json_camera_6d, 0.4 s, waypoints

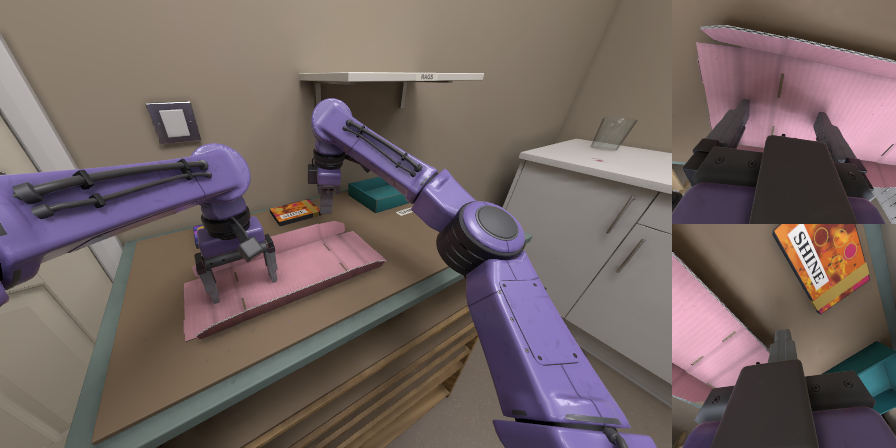R -26 -39 614, -8 77 63, -8 -64 77, 0. L -171 111 453, 0 85 53, 88 -25 41, 94. Base. Camera 353, 0 -85 -52
{"right": {"position": [-0.026, -0.039, 0.614], "rotation": [-0.994, -0.007, -0.111, -0.082, -0.637, 0.767], "gripper": 0.000}, "left": {"position": [-0.171, 0.111, 0.453], "rotation": [-0.484, -0.462, 0.743, 0.875, -0.253, 0.412], "gripper": 0.094}, "base": [0.000, 0.000, 0.000]}

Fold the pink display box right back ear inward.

{"right": {"position": [-0.028, -0.038, 0.618], "rotation": [-0.994, -0.006, -0.111, -0.082, -0.635, 0.768], "gripper": 0.000}, "left": {"position": [-0.171, 0.120, 0.460], "rotation": [-0.493, -0.455, 0.742, 0.870, -0.256, 0.421], "gripper": 0.094}, "base": [0.000, 0.000, 0.000]}
